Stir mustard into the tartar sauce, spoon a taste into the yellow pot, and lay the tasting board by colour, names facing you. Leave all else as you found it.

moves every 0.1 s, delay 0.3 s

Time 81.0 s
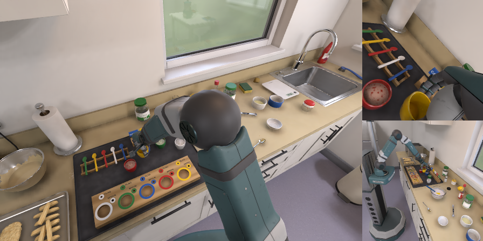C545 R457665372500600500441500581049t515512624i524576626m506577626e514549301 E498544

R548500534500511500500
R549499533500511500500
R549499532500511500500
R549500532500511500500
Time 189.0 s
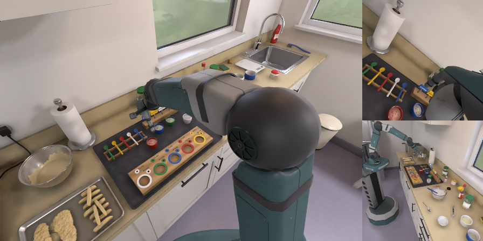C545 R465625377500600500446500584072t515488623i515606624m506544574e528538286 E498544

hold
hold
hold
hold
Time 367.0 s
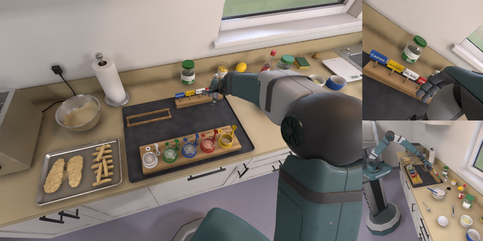C555 R537648389492600502502498600034t515522624i523571626m507571625e550551283 E540555

R489506532501506506500t500499500
R494509520501504504500i500502500
R497506510501502502500
hold
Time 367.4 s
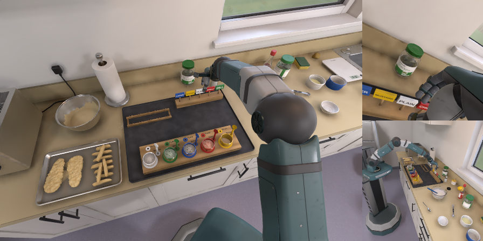C555 R529648408483599502512500599028t515525624i523568625m507569625e547565296 E540555

R500500500
hold
hold
R500505500
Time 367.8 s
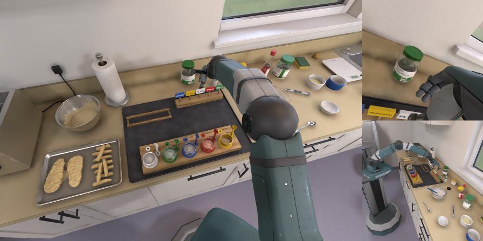C555 R527651414480598503516500599032t515524624i524571625m507571625e546571300 E540555

R500512499
R499518499
R499520500
R500519500
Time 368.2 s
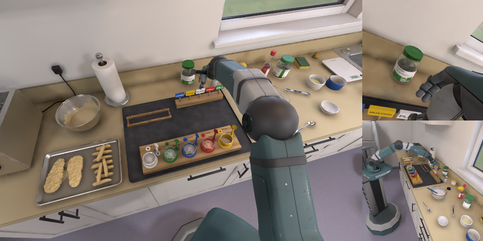C555 R527651414480598504516500599032t515524624i524570625m507571625e546571300 E540555

R500517499
R501510499
R500503500
hold
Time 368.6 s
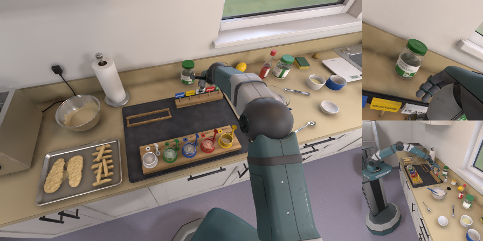C555 R527659414480598503516500599032t515524624i524570625m507571625e546574302 E540555

hold
Rt500504500i500495500m500496500
hold
Ri500495500m500496500
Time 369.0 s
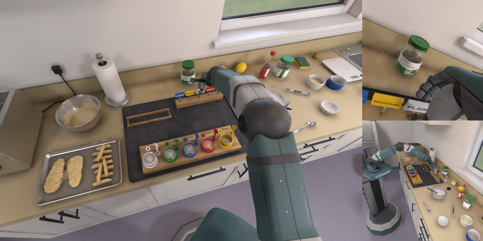C555 R527662414480598504516500599032t515524624i524570625m507571625e546576303 E540555

Rt500503500i500495500m500496500
Rt500503500i500495500m500496500
Ri500494500m500496501
Rt500503501i500494500m500496501
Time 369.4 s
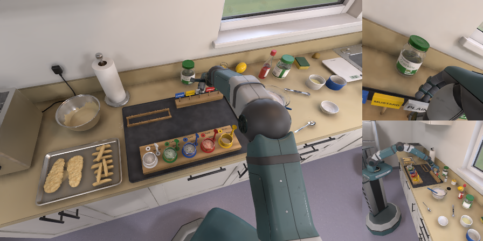C555 R527662414480598504516500599024t515527624i524566625m507567625e546576303 E540555

Rt500503500i500494500m500495500
Rt500504500i500494499m500494499
Rt500505500i500494500m500494500
Ri500495500m500495500
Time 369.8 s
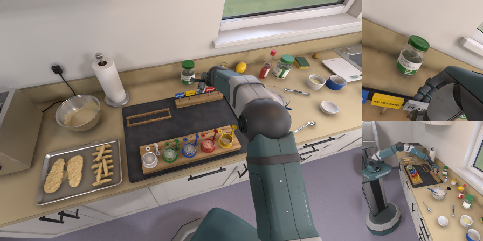C555 R527662414480598504516500599016t516530624i524559626m507562626e546576302 E540555

Rt499504500m500495500
Rt500503499m500498499
Rt500509497i499496498m499497498
Rt501514495i498494497m499495496
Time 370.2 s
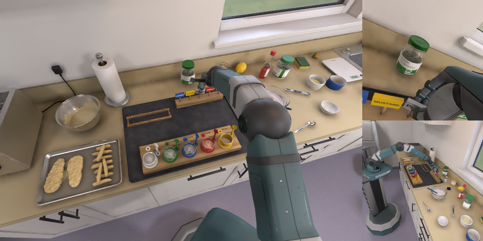C555 R527662414480598504516500599005t516534625i524553626m507556626e546576303 E540555

Rt501515495i498493497m499494497
Ri498492497m500493497
R500496500
R500491500
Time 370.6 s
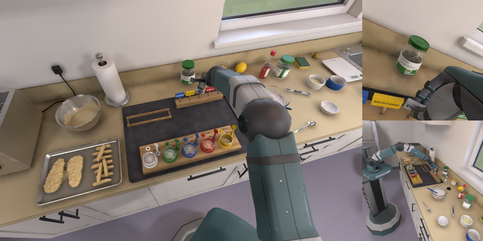C555 R527662414480598504516500599003t515535624i524552626m506555625e546576302 E540555

R500483499t502514495
R499477497
R493475491500499500500
R485478482500497500500
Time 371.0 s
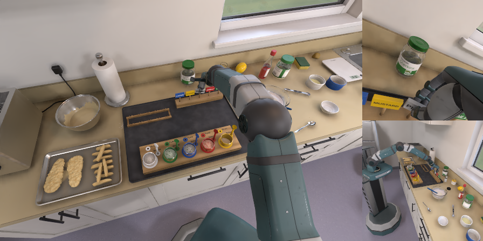C555 R527660414480598504516500599002t515536624i524552625m507554625e546575302 E540555

R474486470500495500500
R467493461500494500500
R462498457499493500500
R461500456499492500500
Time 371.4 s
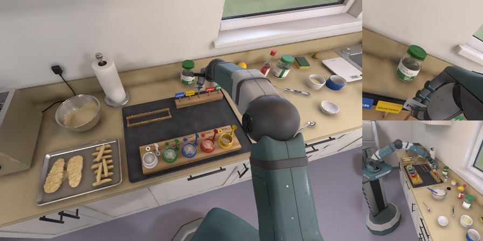C555 R524651410479598503514499599002t515536624i524552626m507554625e545568298 E540555

R460501456499492500500
R460501455500492500500
R459501455500491500500
R459501455499491500500
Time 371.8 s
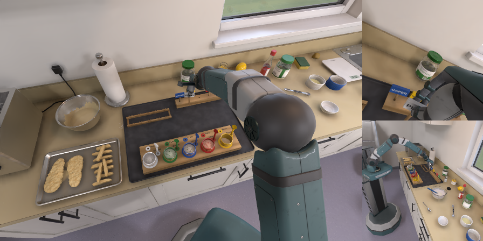C555 R510649394479598501504499600002t515536624i524552626m507554625e540557288 E540555

R459500456499491500500
R459500456499490500500
R459501455500490500500
R459501455500490500500
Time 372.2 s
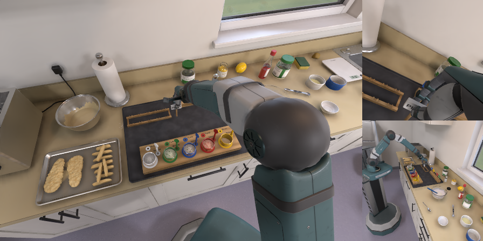C555 R494650376479598499492499600002t515536624i524552626m507554625e536550279 E540555

R459501455500490500500
R461501456499490500500
R467503459499491500500
R476505464500492500500
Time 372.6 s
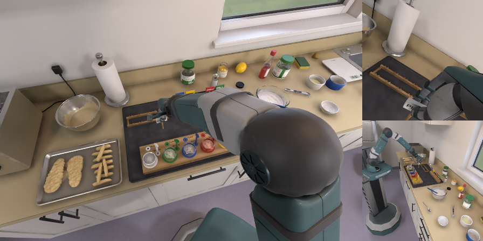C555 R478650358480598496478499598002t515536624i524552626m507554625e531545271 E540555

R486508475500495500500
R494510486
R498508494
hold
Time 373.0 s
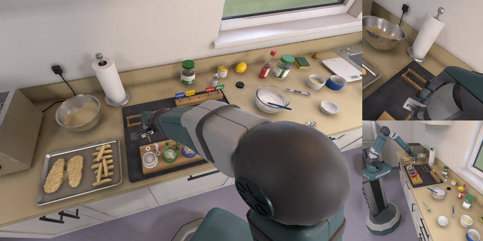C555 R466652341481598493466500594002t515536624i524552626m507554625e528543265 E540555

R500500499500500500500
hold
R500500500
R499502499
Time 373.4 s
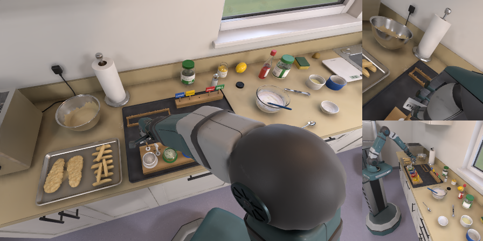C555 R464654338481598493464500593002t515536624i524552626m507554625e527543264 E540555

R499503498
R500505498t503514496
R500505499
R500504499
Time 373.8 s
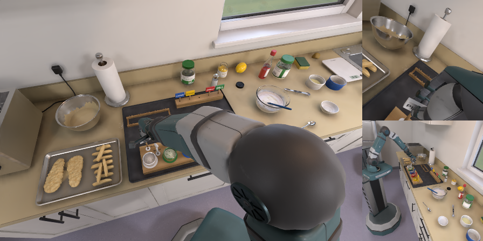C555 R464655337481598493464500593002t515536624i524552626m507554625e526543264 E540555

hold
R500501500
R500501500
R500503501
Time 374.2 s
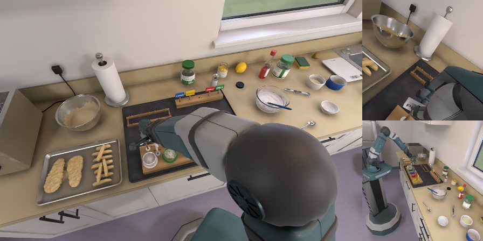C555 R464657337480598492464500593002t516536624i524552626m507554625e526544265 E540555

R501505500
R501507500
R500508500
R500506500
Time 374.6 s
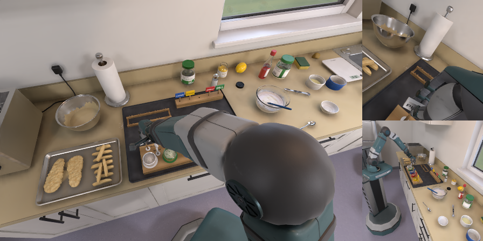C555 R464657337480598492464500593002t516536624i524552626m507554625e525544266 E540555

hold
hold
hold
Rt501507498i499496499m499497499
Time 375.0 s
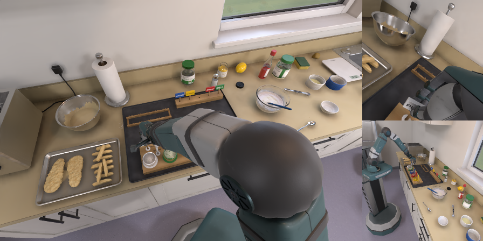C555 R464660337480598492464500593002t516536624i524552626m507554625e524545267 E540555

Rt500501500i500499500m500499500
Rt500498500i500502500m500502500
Rt500496500i500504500m500504500
Rt500490499i500514499m500512499
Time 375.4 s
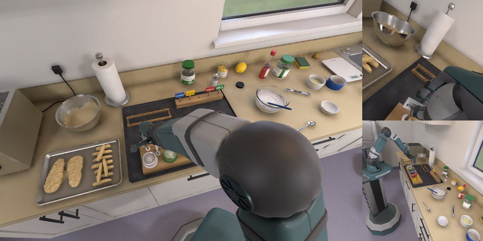C555 R464660337480598493464500593003t516536624i524552626m507554625e524545267 E540555

Rt500486500i500520500m500515500
Rt499491500i499514499m500511500
Rt499497500i499506500
hold
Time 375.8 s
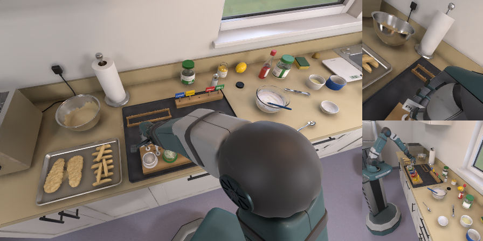C555 R464660337480598493464500593012t516531625i524557626m507559625e524545267 E540555

hold
R500497500
R500492500
R503483502
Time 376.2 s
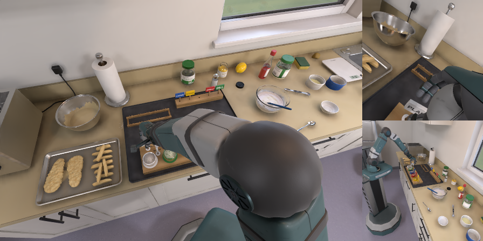C555 R464660337480598493464500593033t515523624i524571626m507570625e524545267 E540555

R507475506500501500500
R516474514500504500500
R526479524500506500500
R535487533500508499500
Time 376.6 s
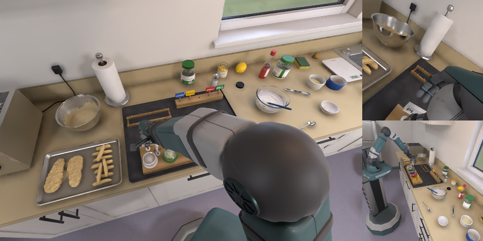C555 R464657337481598493464500593032t515523624i523571626m507570625e526544265 E540555

R540494538500510499500
R543498539500510499500
R544499539500510500500
R545500540501510500500
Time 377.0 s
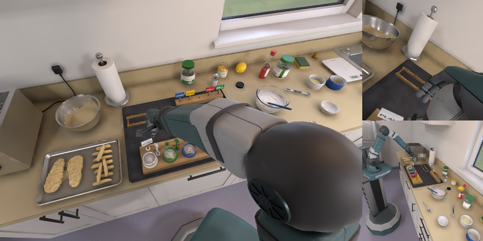C555 R473648346481598494471500596032t515523624i523571626m507570625e531542265 E540555

R545501540501510500500
R545500540500510499500
R545500540500509499500
R545499540501509499500
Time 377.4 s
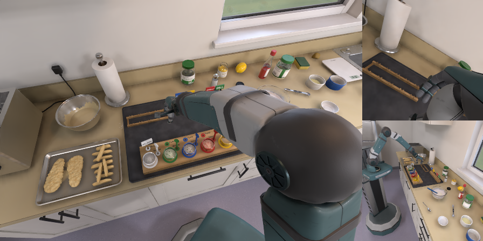C555 R490648362480598497486500599032t515523624i523571626m507570625e536544271 E540555

R544500539501509500500
R544500539500509500500
R544500539500508500500
R545500540501508499500
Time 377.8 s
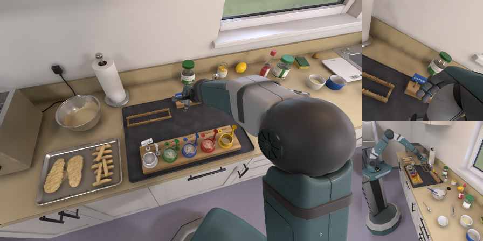C555 R508648378481598500499500600032t515523624i523571626m507570625e541548279 E540555

R544500540501507499500
R544500539500507499500
R544500539500507500500
R543500538501507500500
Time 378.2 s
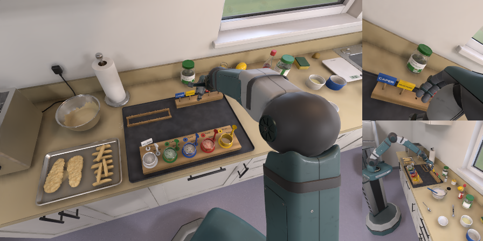C555 R525648395481598502511500599032t515523624i523571626m507570625e546555287 E540555

R542501537501506499500
R536504531501504499500
R526509523501503499500
R515508513
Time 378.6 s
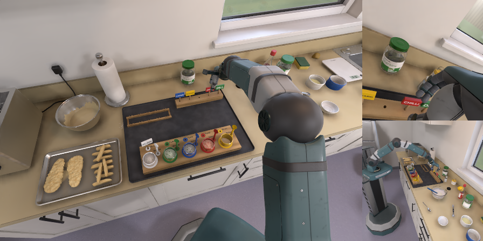C555 R542648411482598503521500598032t515523624i523571626m507570625e552566297 E540555

R507504505500501500500
hold
hold
hold
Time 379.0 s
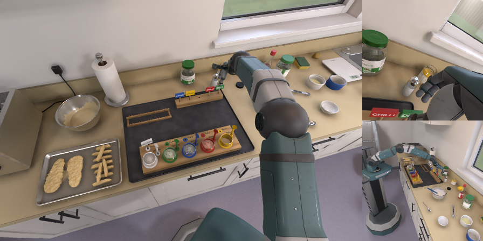C555 R553651421483598504525500597032t515523624i523571626m507570625e556577304 E540555

R501503500
R503507501
R504512502
R504515502500501500500
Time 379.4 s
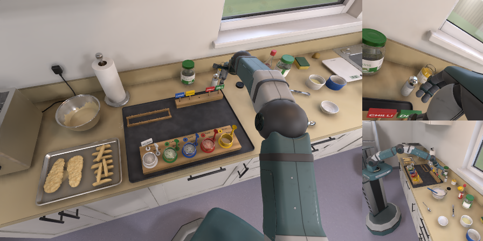C555 R554651421483598504525500597032t515523624i523571626m507570625e556578304 E540555

R502516501
R501516500
R500514500
R500511500
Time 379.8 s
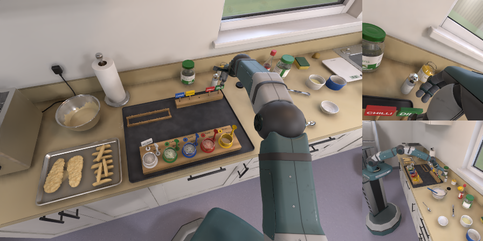C555 R555655422483598504526500597032t515523624i523571626m507570625e557581305 E540555

R500506500
hold
hold
Rt500505500i500494500m500495500
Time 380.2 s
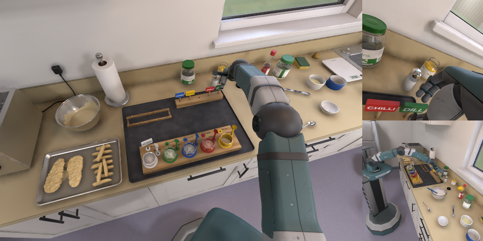C555 R555661422483598504526500596032t515523624i523571626m507570625e557583306 E540555

hold
Rt500505500i500494500m500495500
Rt500504500i500494500m500495500
Rt500504500i500494500m500495500
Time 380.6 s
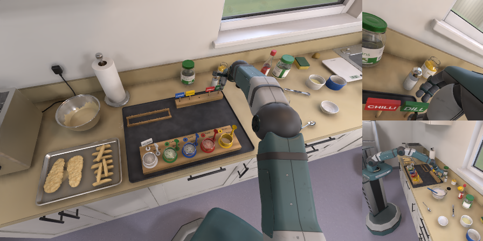C555 R555662422483598504526500596030t515524624i523570626m507569625e557584307 E540555

Rt500504500i500494500m500495500
Rt500504500i500494500m500494500
Rt500504500i500494500m500494500
Rt500504500i500493500m500494500
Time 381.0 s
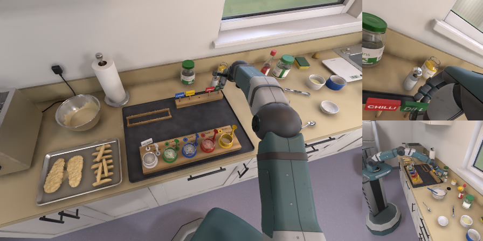C555 R555662422483598504526500596017t515530624i524561626m507563626e557584307 E540555

Rt500505500m500494500
Rt500501500m500497500
Rt500506498i499496498m499498498
Rt501512496i499494497m499496497
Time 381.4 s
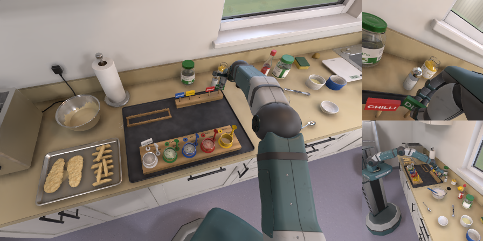C555 R555662422483598504526500596006t515534624i524555626m507556626e557584307 E540555

Rt502516494i498493496m499494496
Ri498493497
R500496500i498492497m500493497
R500492500
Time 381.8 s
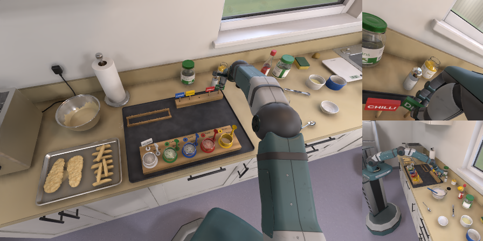C555 R555662422483598504526500596003t515535624i524552626m506554625e557584307 E540555

R500484499
R499478498
R494476492500499500500
R486478485500498500500
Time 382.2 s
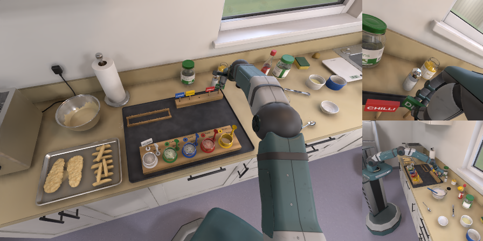C555 R555660422483598505526500596002t515536624i524552626m507554625e557583306 E540555

R476484474500496500500
R468491465500495500500
R463497460500494500500
R461500459500494500500
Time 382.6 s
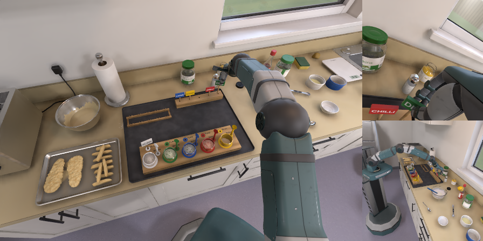C555 R553652419483598504525500597002t515536624i524552626m507554625e556575303 E540555

R460501459499493500500
R460501459499493500500
R460501459499492500500
R460501458499492500500
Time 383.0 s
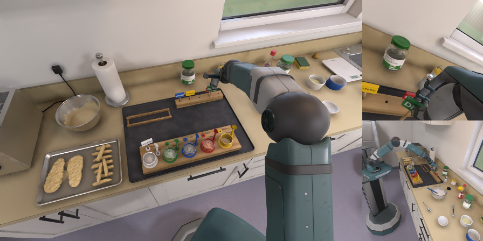C555 R539649404483598504517499598002t515536624i524552626m507554625e551561293 E540555

R459500459499492500500
R459500459500492500500
R459501459500491500500
R459501458499491500500
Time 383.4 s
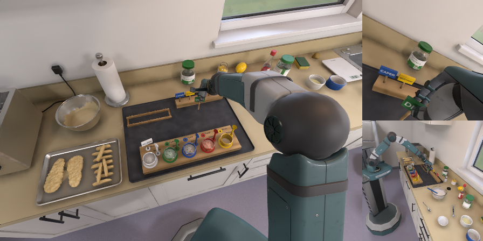C555 R523650387483599502507499600002t515536624i525552626m507554625e545551283 E540555

R459501458499491500500
R459501458499490500500
R459501458500490500500
R461500459500490500500
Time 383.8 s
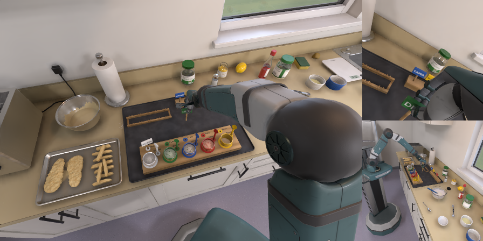C555 R507650370483599500494499600002t515536624i525552626m507554625e541545275 E540555

R468502463500492500500
R476505468499493500500
R486509478
R494510488
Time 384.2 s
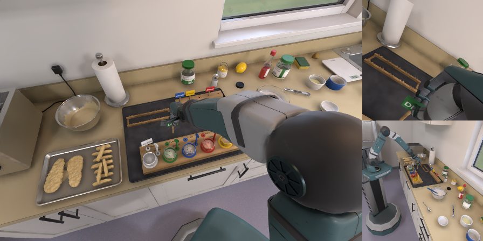C555 R492651353483599497480499598002t515536624i525552626m507554625e537541266 E540555

R499508495
R499503498500500500500
hold
hold
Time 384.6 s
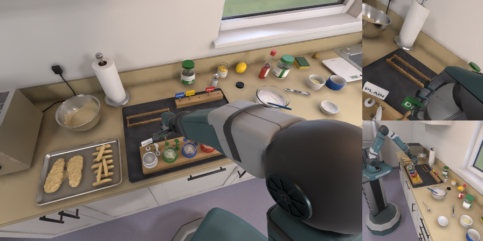C555 R486654344483599496474500597002t515536624i525552626m507554625e535540264 E540555

R501501501
R502503501
R503505502
R503505502500501500500t503514495
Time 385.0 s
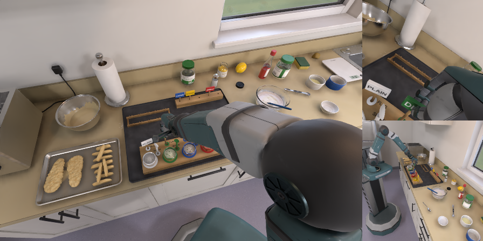C555 R485654343483598495474500597002t515536624i525552626m507554625e534540264 E540555

R502504501
hold
R500501500
R500501501
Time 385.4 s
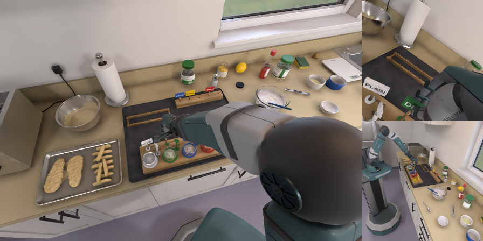C555 R486656344483598496475500597002t516536624i525552626m507554625e534541265 E540555

R500503501
R501504501
R500507500
R500508499
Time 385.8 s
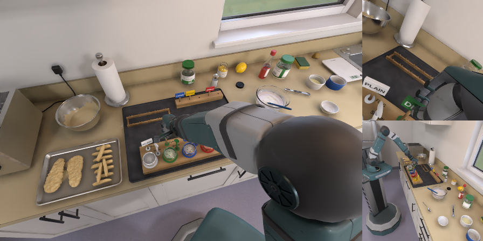C555 R486657344483598496475500597002t516536624i525552626m507554625e534542266 E540555

hold
hold
R500500500
hold
